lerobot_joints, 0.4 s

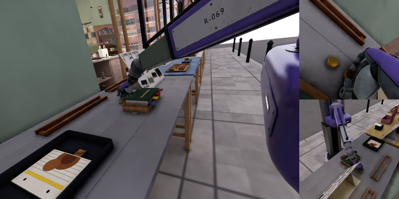R joints 23 73 204 30 -46 -52, 759 -210 798, 0 0 -100, 97 23 0, 4, tips 17 30 104, 18 64 104, 7 33 80, -8 30 72, -17 31 63. Torso joints 700. Base. Camera 176 306 1107, 57 -73 -39, -81 -57 -12
{"j1.pos": 22.5, "j2.pos": 72.9, "j3.pos": 203.7, "j4.pos": 29.7, "j5.pos": -45.6, "j6.pos": -51.9, "grip.pos": 4, "thumb_x.pos": 17.3, "thumb_y.pos": 30.1, "thumb_z.pos": 103.9, "index_x.pos": 18.1, "index_y.pos": 64.3, "index_z.pos": 103.9, "middle_x.pos": 6.6, "middle_y.pos": 33.5, "middle_z.pos": 79.8, "ring_x.pos": -8.4, "ring_y.pos": 29.6, "ring_z.pos": 72.3, "little_x.pos": -16.6, "little_y.pos": 31.1, "little_z.pos": 63.1, "t1.pos": 700.3, "forward.pos": 0.0, "left.pos": 0.0, "turn_left.pos": 0.0}

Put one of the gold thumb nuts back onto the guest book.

{"j1.pos": 22.6, "j2.pos": 73.4, "j3.pos": 204.1, "j4.pos": 30.0, "j5.pos": -46.6, "j6.pos": -52.7, "grip.pos": 0, "thumb_x.pos": 18.2, "thumb_y.pos": 39.7, "thumb_z.pos": 99.6, "index_x.pos": 19.1, "index_y.pos": 55.7, "index_z.pos": 100.1, "middle_x.pos": 6.6, "middle_y.pos": 32.1, "middle_z.pos": 73.5, "ring_x.pos": -8.3, "ring_y.pos": 28.0, "ring_z.pos": 66.2, "little_x.pos": -15.6, "little_y.pos": 30.1, "little_z.pos": 59.1, "t1.pos": 700.3, "forward.pos": 0.0, "left.pos": 0.0, "turn_left.pos": 0.0}
